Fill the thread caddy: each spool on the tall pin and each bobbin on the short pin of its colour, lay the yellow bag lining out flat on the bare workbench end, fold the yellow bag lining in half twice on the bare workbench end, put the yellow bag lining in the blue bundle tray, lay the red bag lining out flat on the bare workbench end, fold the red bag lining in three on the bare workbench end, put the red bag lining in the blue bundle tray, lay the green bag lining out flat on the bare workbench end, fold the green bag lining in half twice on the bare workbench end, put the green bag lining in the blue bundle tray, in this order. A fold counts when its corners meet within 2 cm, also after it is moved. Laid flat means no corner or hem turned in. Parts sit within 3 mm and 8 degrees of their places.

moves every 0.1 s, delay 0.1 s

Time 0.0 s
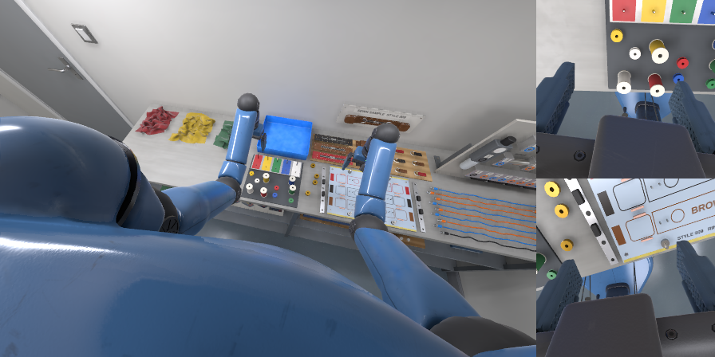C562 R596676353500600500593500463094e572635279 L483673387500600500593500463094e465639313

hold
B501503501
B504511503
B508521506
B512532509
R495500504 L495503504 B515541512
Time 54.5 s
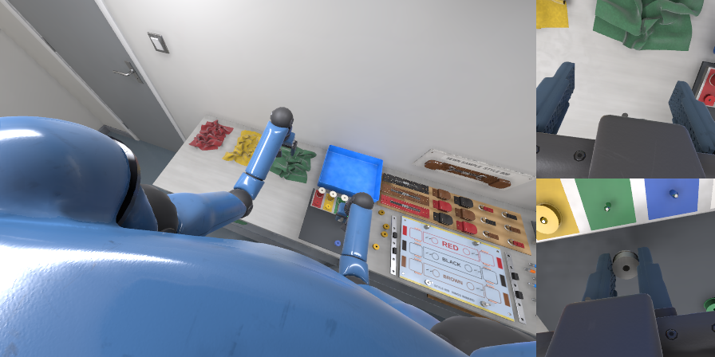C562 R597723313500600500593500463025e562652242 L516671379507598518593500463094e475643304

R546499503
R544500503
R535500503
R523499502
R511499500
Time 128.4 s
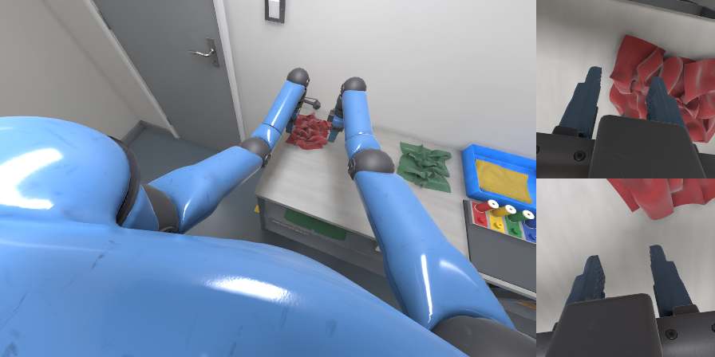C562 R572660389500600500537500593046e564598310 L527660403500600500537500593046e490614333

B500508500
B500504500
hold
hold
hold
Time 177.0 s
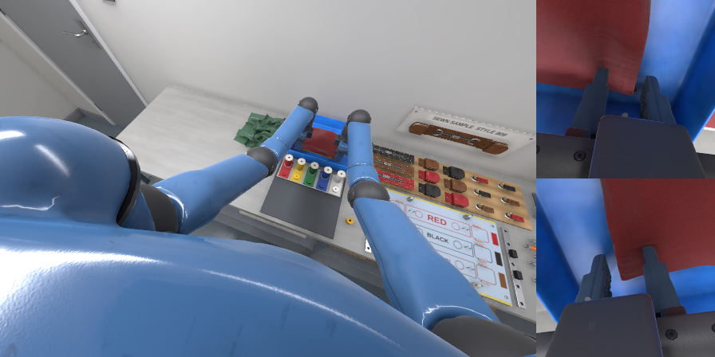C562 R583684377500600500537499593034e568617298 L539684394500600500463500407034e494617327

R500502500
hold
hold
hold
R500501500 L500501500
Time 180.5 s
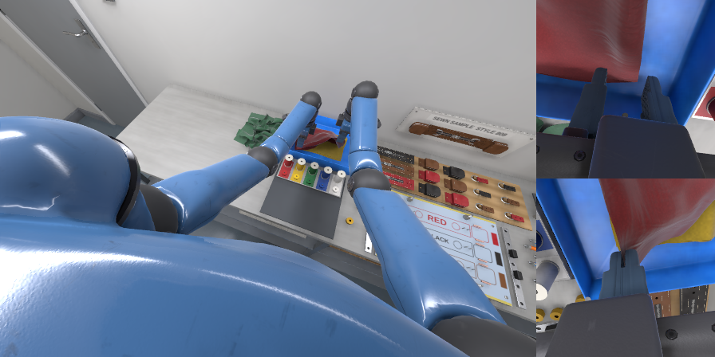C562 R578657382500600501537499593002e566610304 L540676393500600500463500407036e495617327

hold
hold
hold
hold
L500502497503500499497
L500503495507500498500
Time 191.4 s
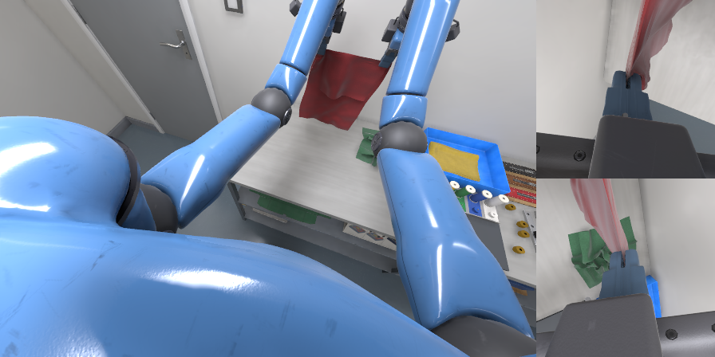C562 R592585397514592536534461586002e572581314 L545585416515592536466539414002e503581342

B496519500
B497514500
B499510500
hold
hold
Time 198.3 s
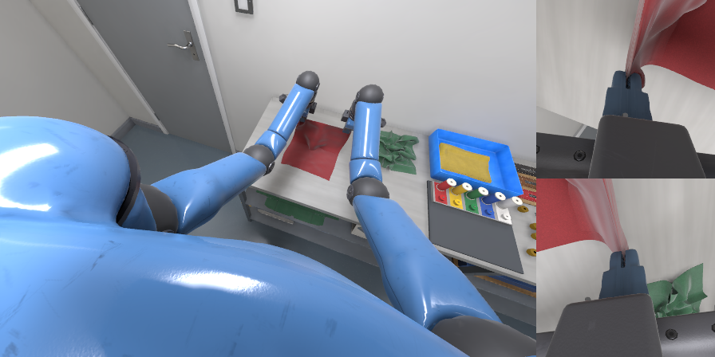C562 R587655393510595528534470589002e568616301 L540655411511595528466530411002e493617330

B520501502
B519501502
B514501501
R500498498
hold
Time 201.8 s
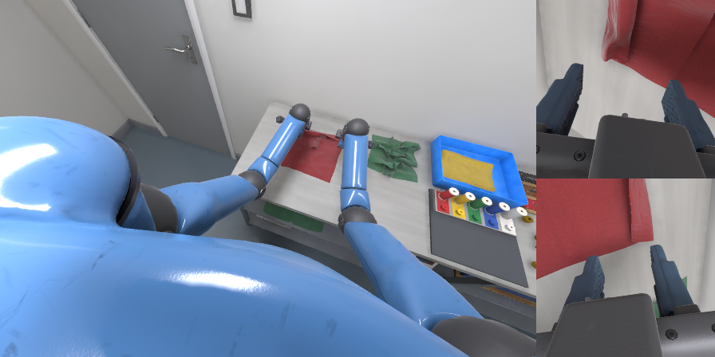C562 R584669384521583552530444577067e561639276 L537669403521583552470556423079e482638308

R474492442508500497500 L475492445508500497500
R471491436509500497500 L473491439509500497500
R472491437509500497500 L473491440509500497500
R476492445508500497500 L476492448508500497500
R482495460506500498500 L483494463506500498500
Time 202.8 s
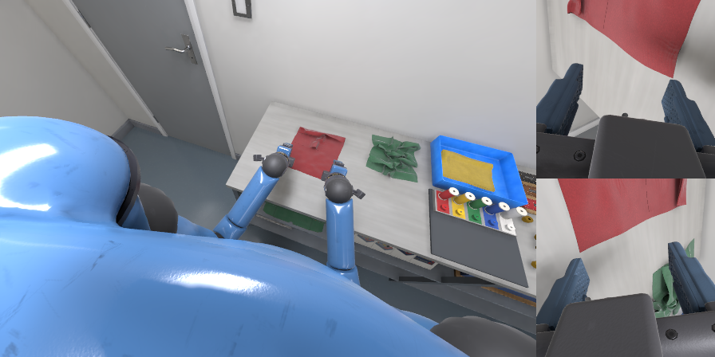C562 R566663345526570567525428565079e554653232 L520663367526570567474572435079e457653271

R501501501 L500501501
R504507508 L502507507
R507515517 L504514515
R509525525 L506525523
R509531526 L507532524
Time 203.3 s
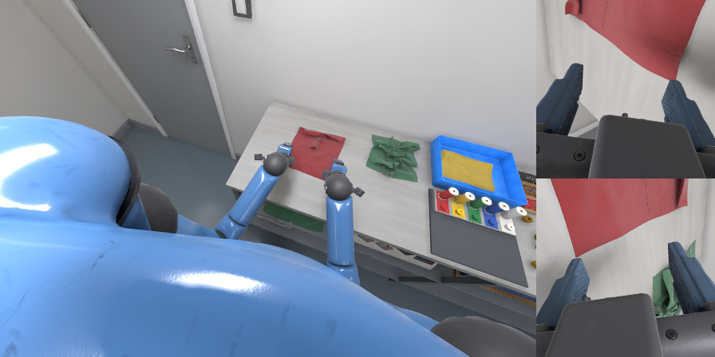C562 R569668351526570567525428565079e554653237 L522668372526570567474572435079e460653274

R507528518 L505529517
R503521507 L502521506
R499511491 L500510491
R497504477 L496504477
R494504465 L492504464
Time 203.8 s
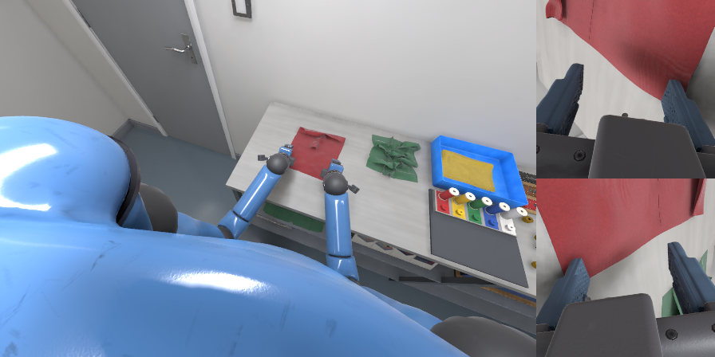C562 R571678354526569567525428564078e555653235 L524678375527569567474572436078e459653273

R491504457 L489504455
R488504452 L486504450
R486504451 L484504450
R485504453 L483504451
R486504458 L483504456
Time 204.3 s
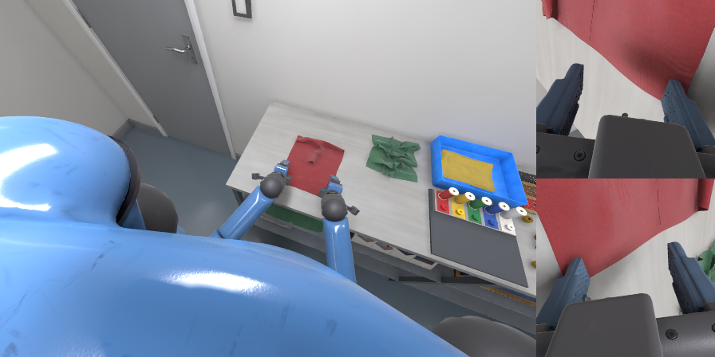C562 R564678329526569568525428564078e556652211 L516678348527569567474572436078e442652256

R489504468 L487504467
R492502478 L491502478
R495495487 L494495487
R497488489 L495488489
R493487480 L493487480
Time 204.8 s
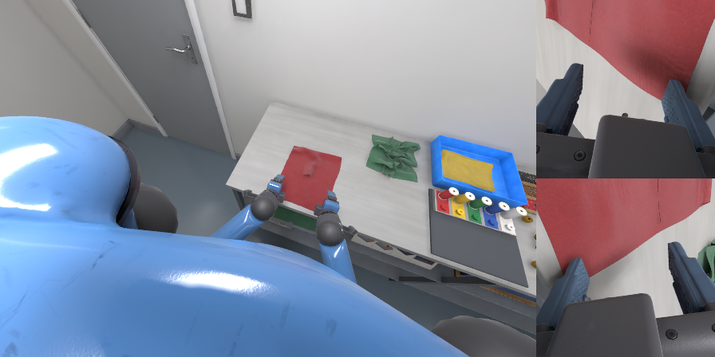C562 R560676317526570567525428565079e560649200 L511676336526570567474572435079e431649250

R488492470 L488492469
R488495472 L489495471
R493497480 L492497481
R497500491 L496499492
hold
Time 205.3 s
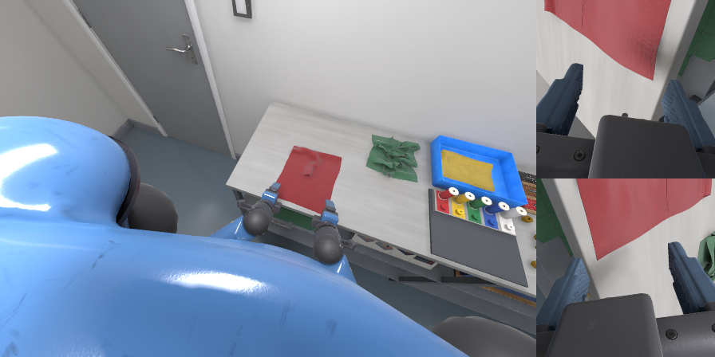C562 R555673305526569567525428565079e568645192 L506673324526569567474572436079e420645250

hold
hold
R500511501500500500494 L501513501500500500494
R500525502 L502526502
R501536504 L502536504
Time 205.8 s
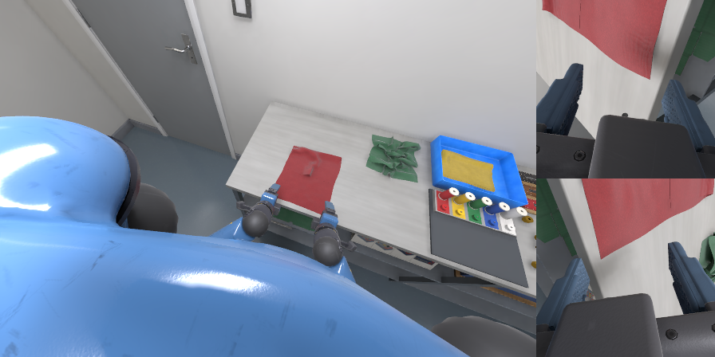C562 R555677306526570567525428565079e567645192 L507677325526570567474572435079e420645250

R502540505 L502541504
R501534503 L502535503
R500523499 L500523499
R497512491 L497511491
R494503484 L494503484
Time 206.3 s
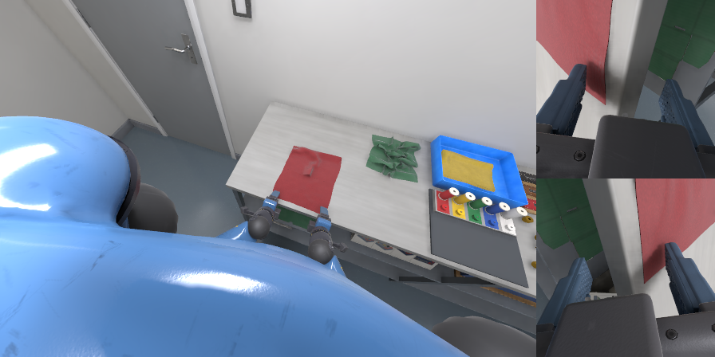C562 R555694307526569567525428565074e567645192 L507694325526569567474572436074e420645250

R493502480 L491503481
R494501483499500500485 L492502483499500500484
R499498495 L497498495
R503494507499500501467 L502494507499499501466
R505489514 L505489514
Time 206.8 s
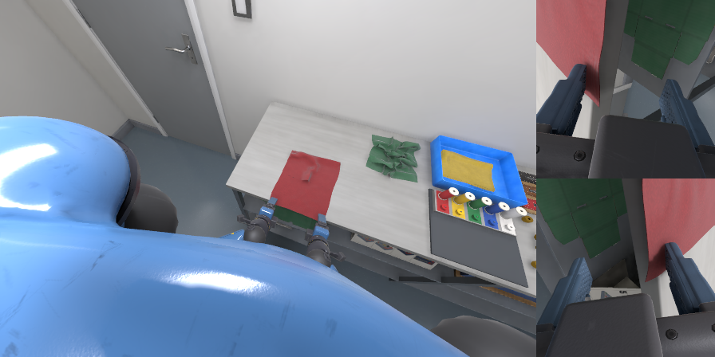C562 R553693301526569567525428565073e572643190 L505693320527569567475572436073e416643252

R506487514500500500465 L505486514499500500468
R503486507 L502485507
R500484499500500500477 L500484499500500500480
R498486494 L498487494
R497490492500500500478 L497490492500500500478
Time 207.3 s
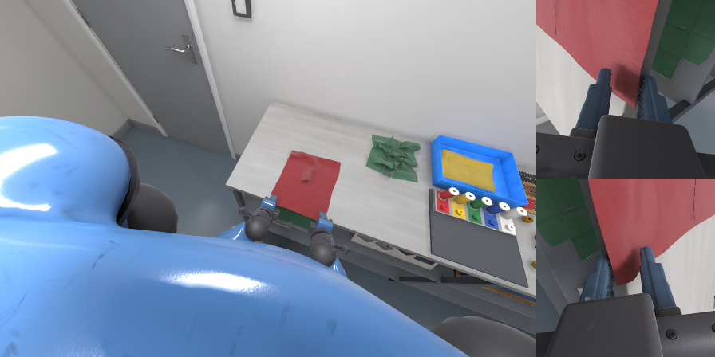C562 R555685304526570567525428565019e569644190 L506685323526570567474572435019e418644250

R497497492 L497497492
R498503493 L498502493
R498503496 L498503496
hold
hold
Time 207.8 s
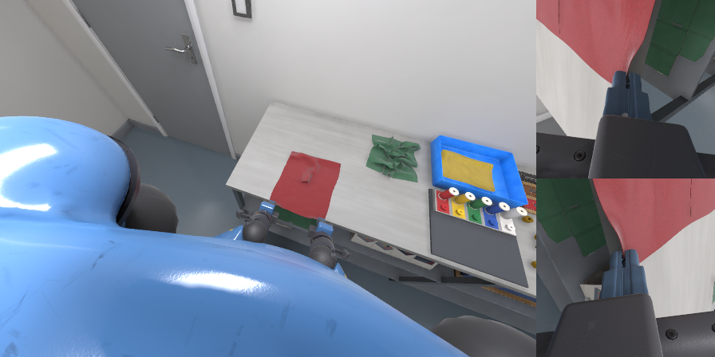C562 R553685301526570567526428565002e572643189 L505685320526570567475572435002e415643251

hold
hold
hold
R500500501
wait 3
R502491507 L503491508
R506481516 L506482516
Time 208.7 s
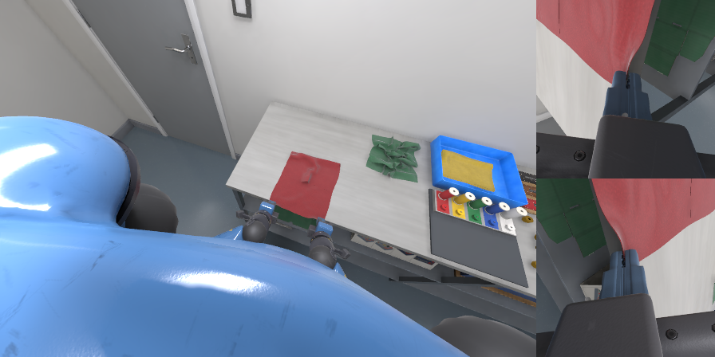C562 R554685302526570567525428565002e571644190 L505685320526570567474572435002e416644251

R509472524 L510472524
R512465530 L512465530
R513461533 L513461533
R513461534 L513461534
R513461533500501499500 L513461533
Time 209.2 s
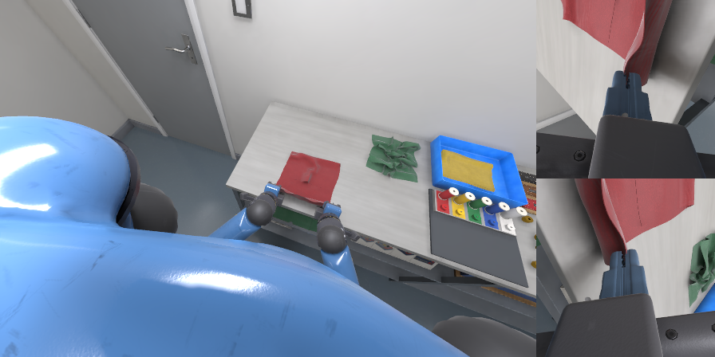C562 R559667317526570567525428565002e558650205 L511667335526570567475572435002e436650253

R513461533 L512461533501500500500
R512460532501500500500 L512460532
R512459531 L512459531501500500500
R512458531502500499500 L512458531502500499500
R511457530503500499500 L512457530503500499500
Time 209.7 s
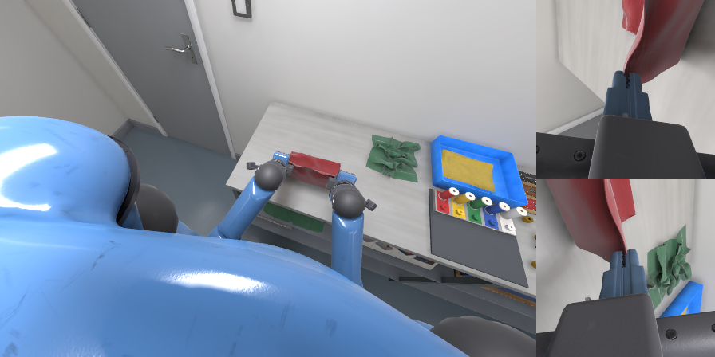C562 R566645334526569568525427564002e554653234 L518645353527569567474573436002e459653271

R511457529503500499500 L511457529503499499500
R511456529503500498500 L511456528503499499500
R511456528503501498500 L511456528504500499500
R511455528504501499500 L511456528504500498500
R511455528504500499500 L511455528503500498500
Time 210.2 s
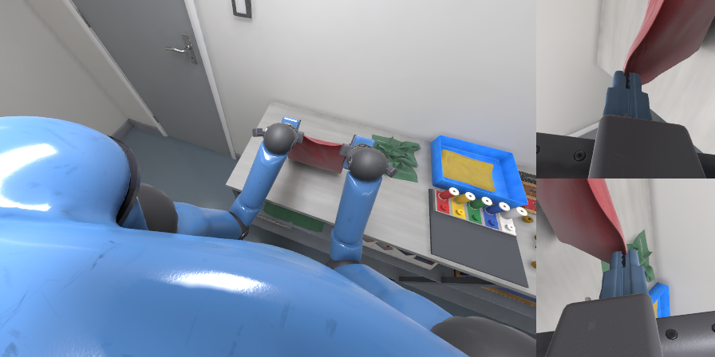C562 R573618352528564572524423559002e555646263 L525618371528564572477577441002e478646293

R510456528504500499500 L511455528503500499500
R510456528504500498500 L511456528504500499500
R511455528504500498500 L511456528504500498500
R511455528504500499500 L511456528504500498500
R511457528503500499500 L511456529504500499500
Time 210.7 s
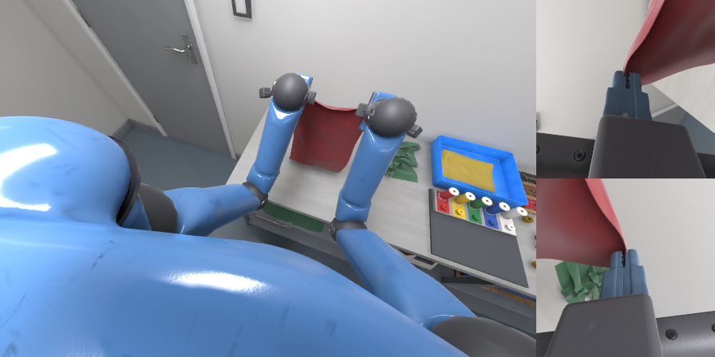C562 R579594368530558576522419554002e559631287 L531594386529559576479581445002e491631314

R512459531504500498500 L512459532504500498500
R513462535505500498500 L514462535505500498500
R515467539505500498500 L515467538505500498500
R516472542506500498500 L516472541506500498500
R517477545506500498500 L517478545506500497500
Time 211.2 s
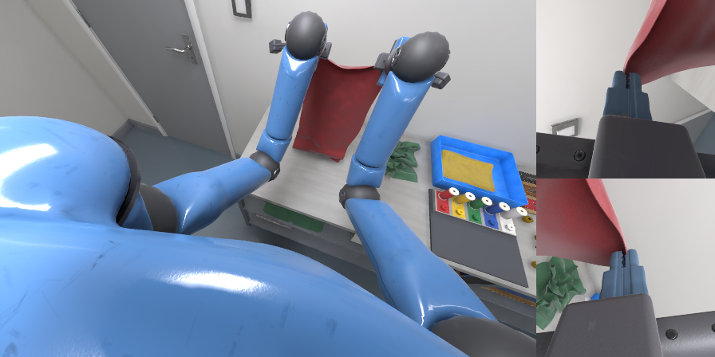C562 R587576386532552579519415549002e564613302 L538576404531552579481585451002e498614328

R518482546506499498500 L518483547506500497500
R518486548507499498500 L519486548507501498500
R519488549507500497500 L519488548507500498500
R518489548507500497500 L519488548506500497500
R517489545506500498500 L518489545506500497500
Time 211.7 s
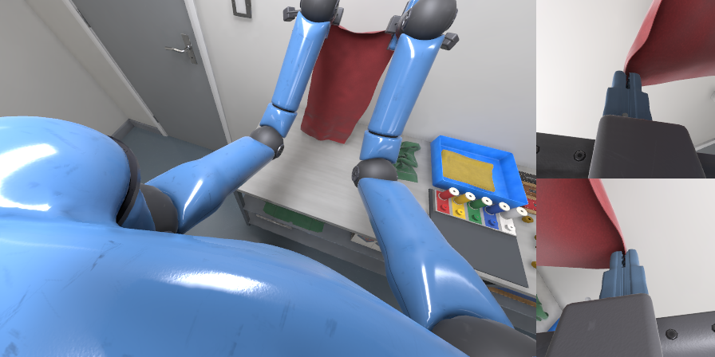C562 R597567412533542584515409540002e568599309 L548567431533543584484590460002e499599336

R513491536505500498500 L514492536505500498500
R509494524504500499500 L509494524504500499500
R504497512 L504497511
L501499502501500499500
hold
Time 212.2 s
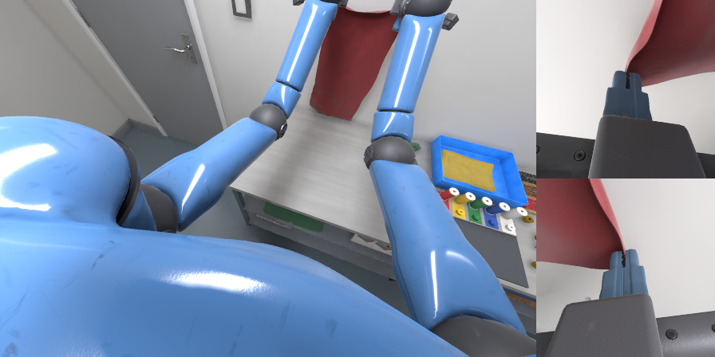C562 R602563426534536587514407534002e570590312 L554563445534537587486593466002e500590340

L500500499
hold
hold
hold
hold
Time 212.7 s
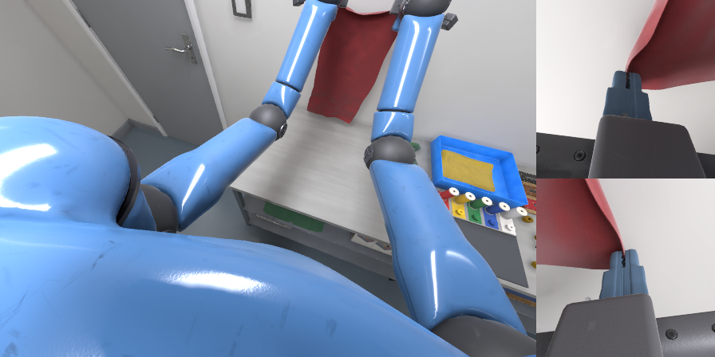C562 R602563426534536587514407534002e570590312 L554563445534536587487593466002e500590340

hold
hold
hold
hold
hold
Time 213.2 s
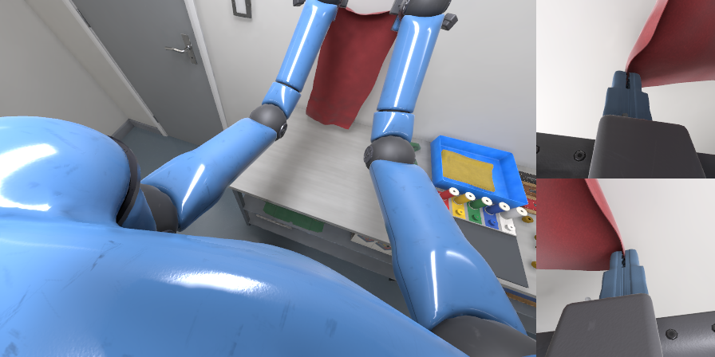C562 R602563426534536587514407534002e570590312 L554563445534536587487593466002e500590340

hold
hold
hold
hold
hold
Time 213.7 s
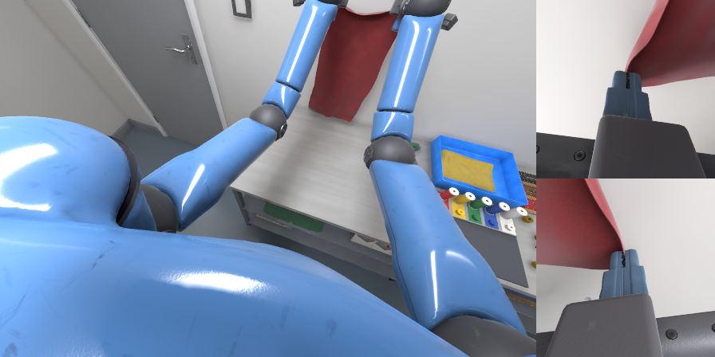C562 R602563426534536587514407534002e570590312 L554563445534536587487593466002e500590340

hold
hold
hold
hold
hold
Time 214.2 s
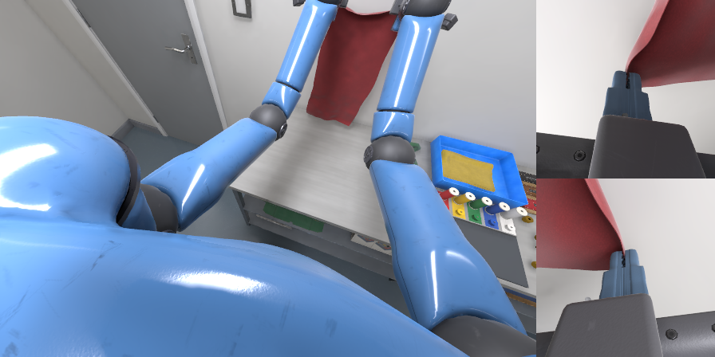C562 R602563426534536587514407534002e570590312 L554563445534536587487593466002e500590340

hold
hold
hold
hold
hold
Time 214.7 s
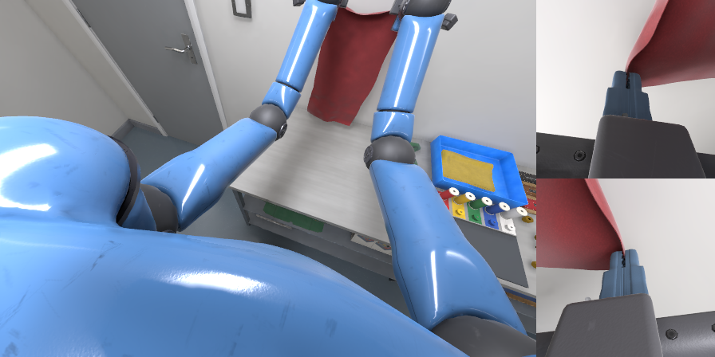C562 R602563426534536587514407534002e570590312 L554563445534536587487593466002e500590340

hold
hold
hold
hold
hold
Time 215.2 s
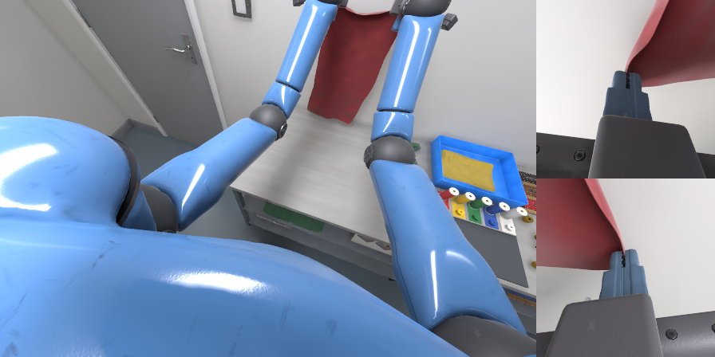C562 R602563426534536587514407534002e570590312 L554563445534536587487593466002e500590340

hold
hold
hold
hold
hold
